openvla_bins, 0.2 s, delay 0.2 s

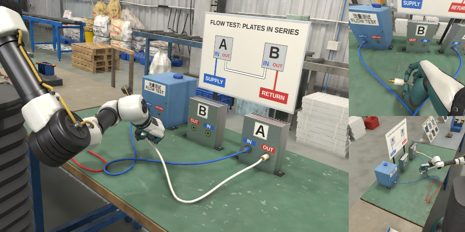R -102 82 1183, -33 65 69, 86 -9 50, 0, tips 16 34 107, 23 54 109, 7 45 63, -10 42 56, -22 42 51. Base. Camera 1347, 7 -94 -33

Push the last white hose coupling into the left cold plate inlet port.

139 126 124 127 153 141 2 128 128 128 128 128 128 128 128 128 128 128 128 128 128 128 128 128 128
